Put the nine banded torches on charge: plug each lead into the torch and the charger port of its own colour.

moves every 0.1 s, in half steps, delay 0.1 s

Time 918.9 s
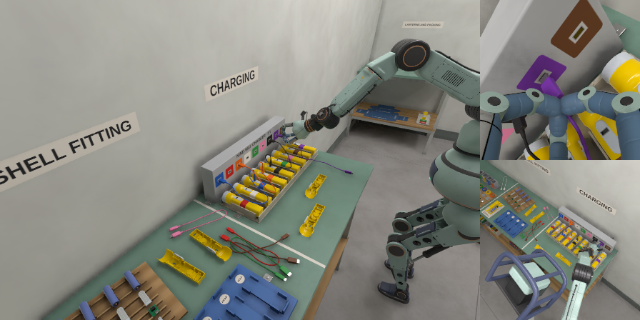C532 R549642527438558552556580477000t500494631i507504632m491503633e649543487

R491500507
R489498509
R489498511
R491498509m515493489
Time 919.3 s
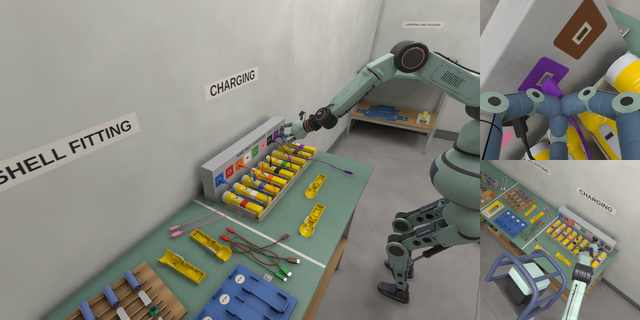C532 R548642528438559552556580477000t500494631i507505632m491503633e648545487

hold
hold
hold
R491500505
hold
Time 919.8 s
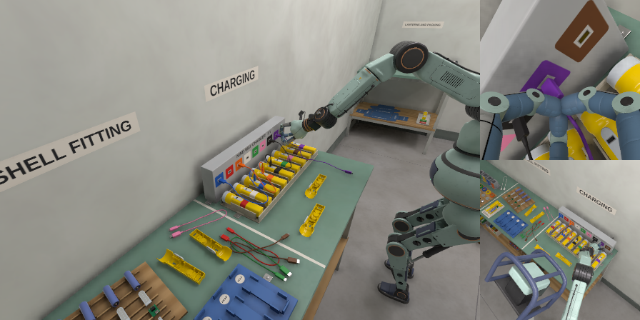C532 R547642529438559552556580477000t500494631i507505632m491503633e648545488

R491500505
hold
R498500504
R502500500
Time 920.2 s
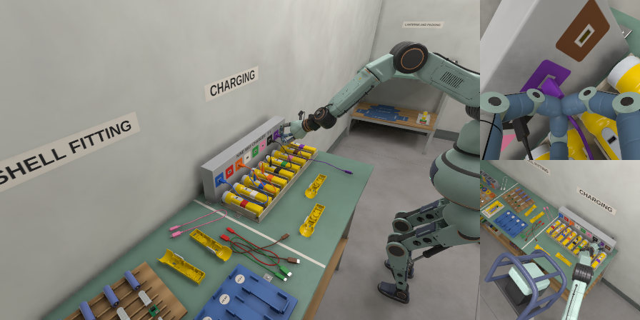C532 R547642528438559552556580477000t500495631i507505632m491504633e648546487

hold
Rt500508494m515493488
R500500500
hold
hold
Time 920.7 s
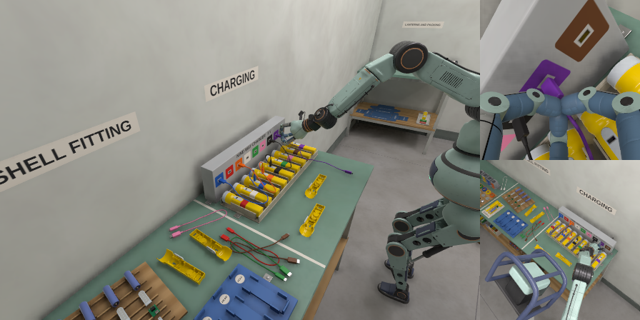C532 R547642528438558552556580477000t500494631i507505633m491503633e648545487

Rt500503496i491494492m510496491
Rt500495500i500500497m501501497
Rt500490502i507504500m495505500
Rt500490502i508505501m493506501
Ri507504501m493506501
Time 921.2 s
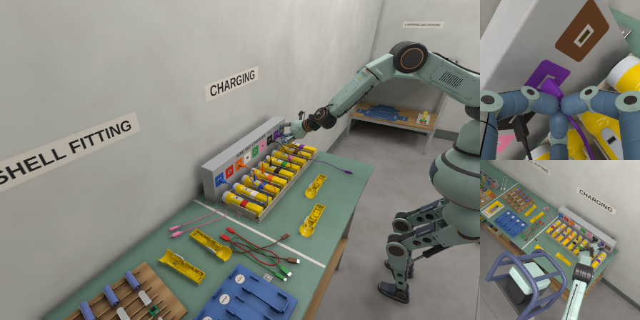C532 R547642528438558552556580477012t500485632i512507632m488507632e648545487

Rm497502500
Ri501500500
R502496496
R515484485
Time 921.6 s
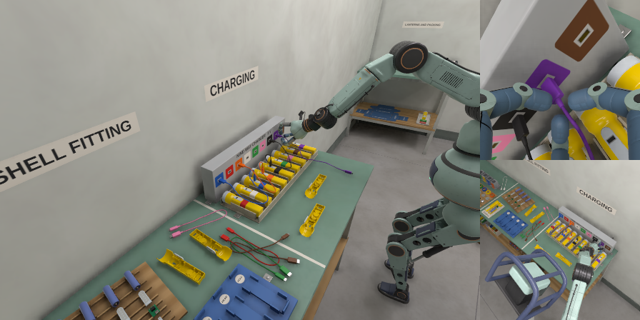C532 R547642528438558552556580477019t500483632i515509632m485509632e648545487

R531472475500502500500
R539464468497504494500
R541462466495508487500
R537466469494512481500
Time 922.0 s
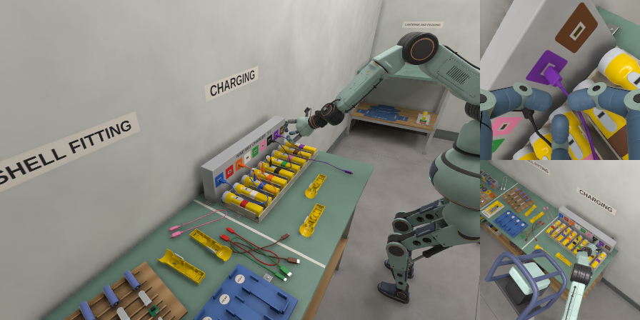C532 R555635522442562553558577474019t500483632i515508632m485509632e654535484

R533470473490514477500
R541472468486516475500
R549474467484518474500
R545482472481530472500
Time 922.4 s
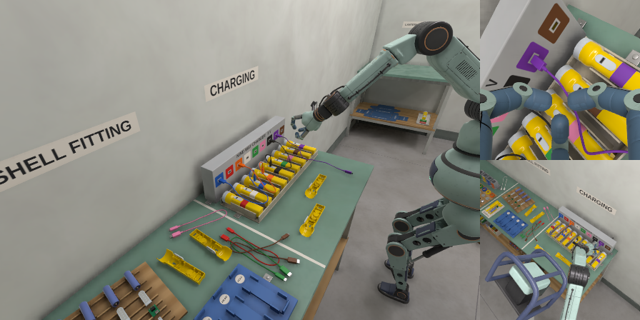C532 R564630516457573553566565463019t500483632i515508632m485509632e657530481

R536492479477542472500
R532500483472548475500
R532502485472554481500
R532502485473558485500
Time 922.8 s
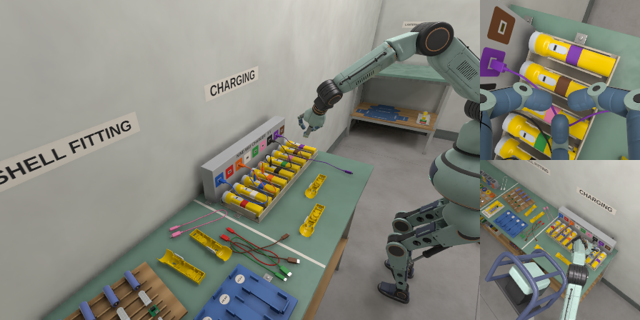C532 R574628511492589545556541428019t500483632i515508632m485509632e656531479

R531502487475560490500
R531502489478562494500
R531504489480564498500
R529504489484562502500
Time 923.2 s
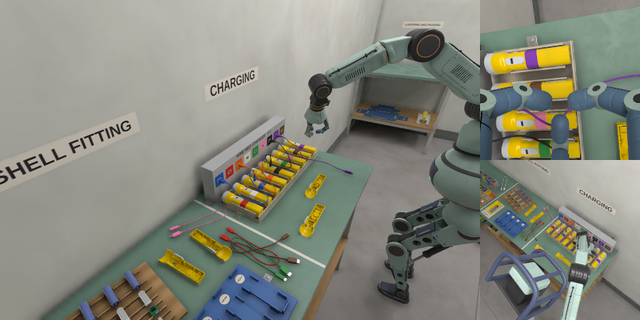C532 R581629508512595530523526406019t500483632i515508632m485509632e653535481

R529504491487562505500
R529502489489564505500
R529504487491564505500
R527506487495564506500
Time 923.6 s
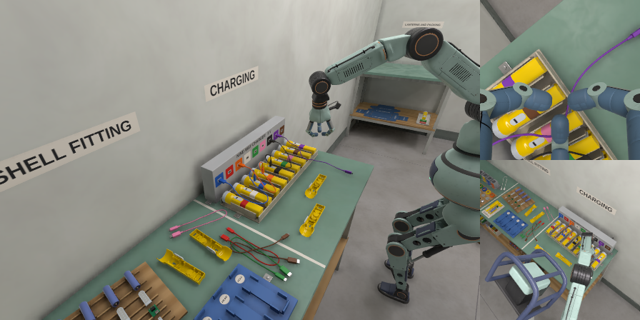C532 R587629505518597513475518405019t500483632i515508632m485509632e654534485

R527508489499562506500
R525508488502562504500
R525510486504564502500
R523512486506564499500
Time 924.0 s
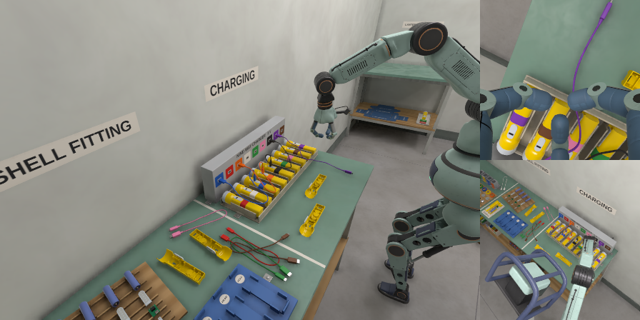C532 R594632501519598504428516432019t500483632i515508632m485509632e658530486

R523514486506564497500
R523516488509564495500
R521518488509562491500
R519522486507562487500
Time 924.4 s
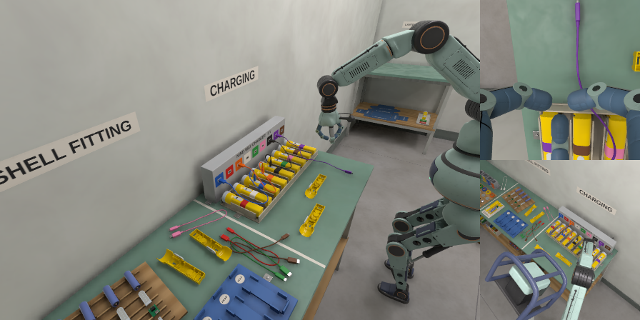C532 R599634498523597500407522469019t500483632i515508632m485509632e659529486

R517522488506562484500
R517526490504562480500
R515528491500560478500
R513530491498554478500
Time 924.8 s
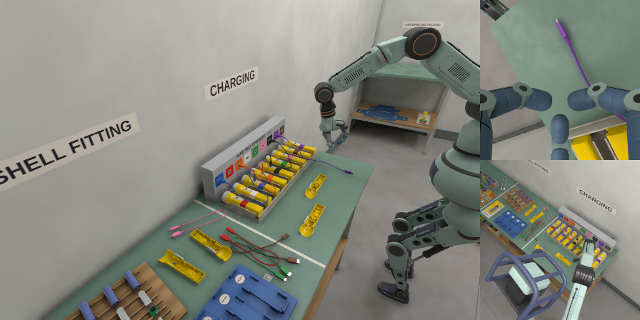C532 R603640495534594491408535515019t500483632i515508632m485509632e655534488

R511528493496548478500
R509526495494538479500
R504522496492530481500
R502518496493522487500
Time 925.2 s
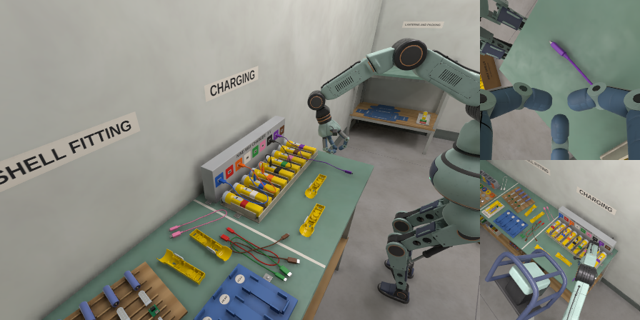C532 R605646493544585473427552544019t500483632i515508632m485509632e649546493

R502514498495512491500
R504506500496506496500
hold
R500500500
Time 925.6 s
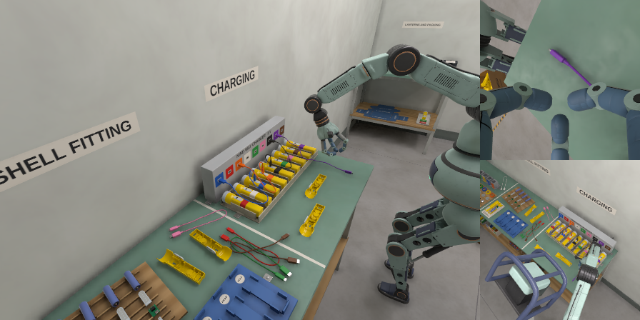C532 R606647493546583468432556547019t500483632i515508632m485509632e648549495

hold
R500502498
R505508494
R509516487
R514524481
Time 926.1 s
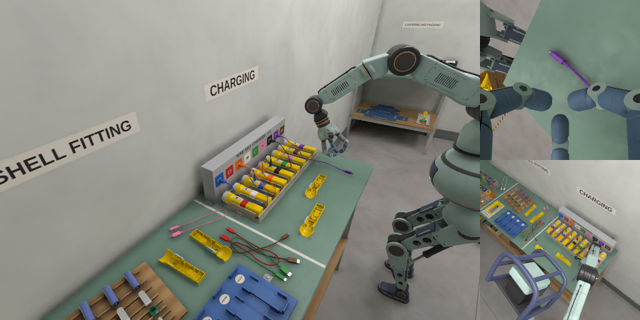C532 R607649491546583468432556547019t500483632i515508632m485509632e648549494

R516530477
R519536472
R519538472502500502500
R521538474
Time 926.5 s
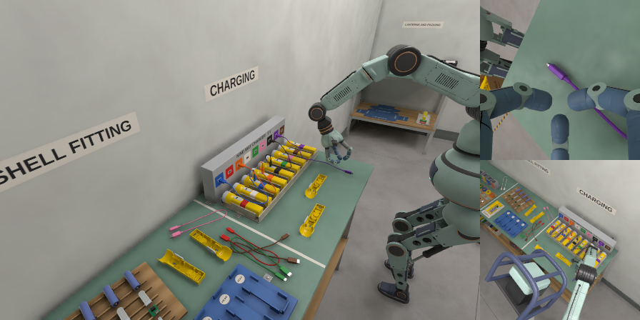C532 R611657486546583469431555547019t500483632i515508632m485509632e647549492

R518538480
R513536487
R509530493
R504522496
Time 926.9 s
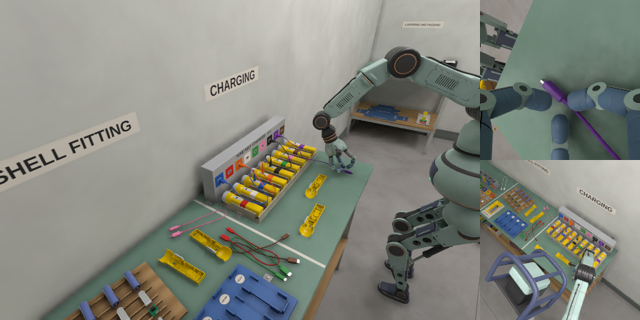C532 R614665483545584469431555547019t500483632i515508632m485509632e646551491

R502516498
R500510498
R502510498i500502501
Rm501502501
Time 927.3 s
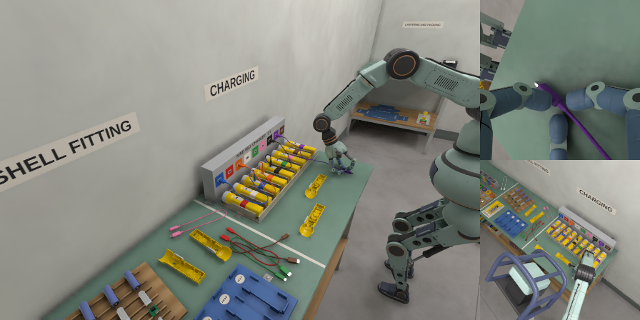C532 R614666483545584469431554548017t500483632i515506632m485507632e646552491

Rm501503502
Ri500503502
Rt500505500i496501501m504500501
Ri495500501
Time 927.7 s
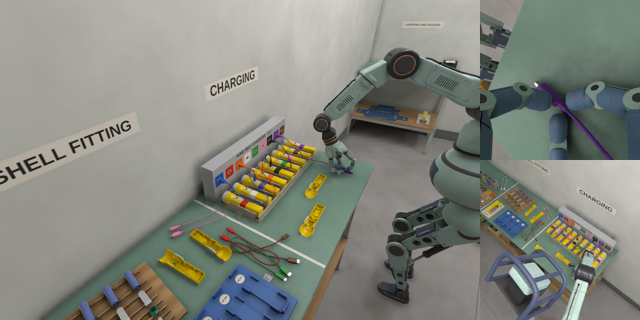C532 R614666483544584469431554548016t500484633i515506632m485506632e646551491

Rt500499500i495499500m505499500
Rt500499500i495498500m505499500
Ri495498500m505499500
Rt500499501m505499501
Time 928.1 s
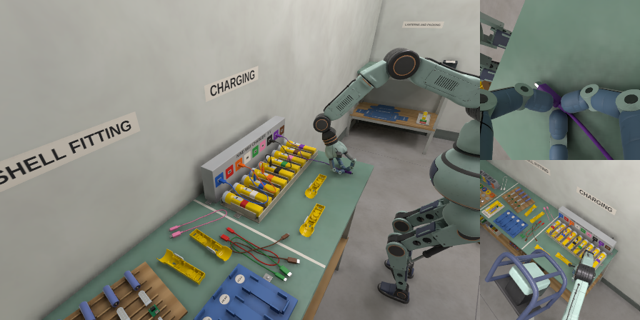C532 R614666483545584469431554548009t500484632i510504632m490504632e646552491

Ri500502500m505499500
Rt500501500i498500499m502501499
Rt500504499i494499497m504499497
Rm504499497
hold
Ri494498497
Rm505499497
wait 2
R502502498
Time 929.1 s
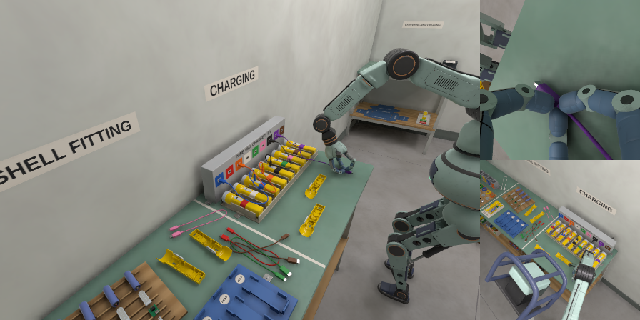C532 R614666482545584469431555547006t500485631i508503633m492503633e646552491

R502496498
R502488500t500502500i493498496m506498496
R500478500t500503499i492497495m507498495
R500472500t500503499m508497495
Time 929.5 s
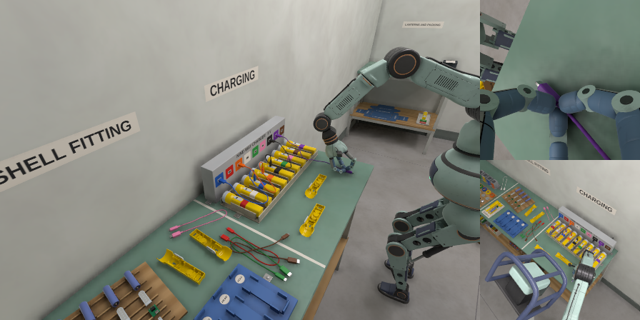C532 R614664482545584469431555548005t500487631i508503633m492503633e646551491

R500470500t500503499i491496494m509497494
R500474500t500503499i490496493m510496493
R500480500t500504498i489495492m511496492
R500488500i488495492m512495492
